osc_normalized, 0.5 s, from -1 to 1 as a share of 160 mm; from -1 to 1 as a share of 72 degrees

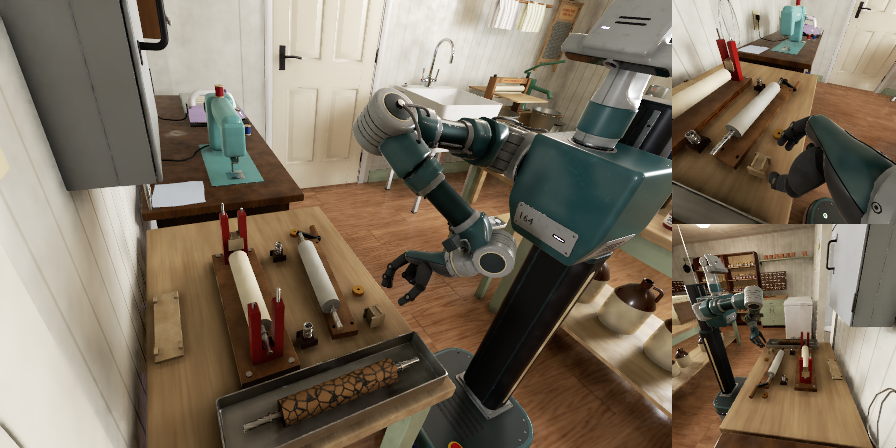R 370 -68 826, 53 1 -85, 0 -100 -1, 41, tips 15 19 124, 24 75 125, 6 75 125, -10 40 66, -22 39 59. Base. Camera 765 343 1339, -40 -74 -55, -90 42 10

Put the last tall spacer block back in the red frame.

[0.086, 0.001, -0.082, 0.001, 0.000, 0.010, 0.14, 0.000, 0.000, 0.000, 0.000, 0.000, 0.000, 0.000, 0.000, 0.000, 0.000, 0.000, 0.000, 0.000, 0.000, 0.000, 0.000, 0.000, 0.000]
